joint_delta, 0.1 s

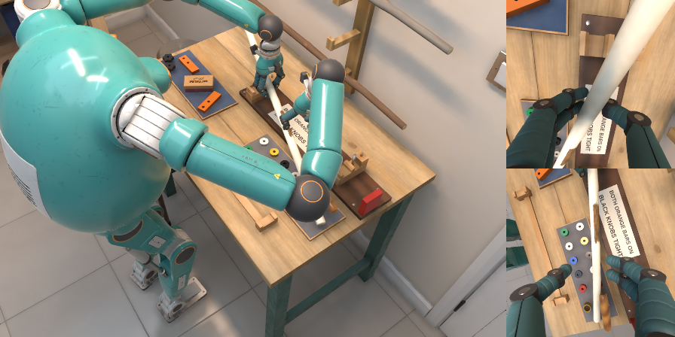R joints 39 72 -19 112 92 -91 66, 408 -292 940, 3 31 -95, 91 -41 -11, 49, tips 0 -36 145, 12 30 146, -12 30 146. L joints 102 12 -96 57 -79 70 57, 508 -80 852, 3 0 -100, 99 -12 3, 9, tips 0 14 146, 12 -11 146, -12 -13 147. Torso joints 476. Base. Camera -255 -813 1849, 41 44 -80, 72 -69 0

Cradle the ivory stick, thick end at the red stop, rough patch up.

R511483453483451489505493t500505499i500496499m500496499 L500501500501500500501497t500498499i500501500m500504499 B500500500
